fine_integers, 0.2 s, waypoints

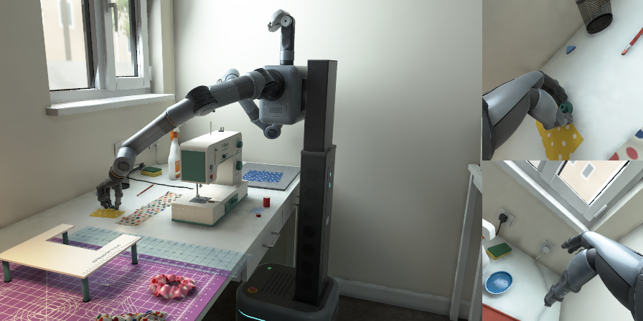R 541 -121 345, 30 2 -95, 95 8 30, 96, tips 17 -13 122, 29 106 123, 6 107 125, -18 107 121. L 553 588 17, -2 0 -100, -100 10 2, 30, tips 16 -24 124, 26 -70 124, 6 -70 124, -13 -40 66. Base. Camera -506 1712 549, 40 -89 -23, -91 -41 1
54139,-12056,34452,19738,21487,3223,9600,1685,-1272,12193,2906,10599,12349,560,10702,12460,-1797,10682,12107,55259,58796,1728,21064,-23186,-220,3006,1648,-2356,12359,2563,-7009,12447,560,-7014,12446,-1313,-4049,6639,0,0,0

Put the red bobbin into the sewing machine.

54152,-12058,34445,19739,21487,3224,9600,1682,-1267,12195,2905,10593,12350,560,10697,12462,-1797,10676,12109,55483,58934,2055,21066,-23186,-219,3014,1659,-2354,12361,2527,-7003,12467,560,-7054,12447,-1315,-4048,6649,-5,0,-1
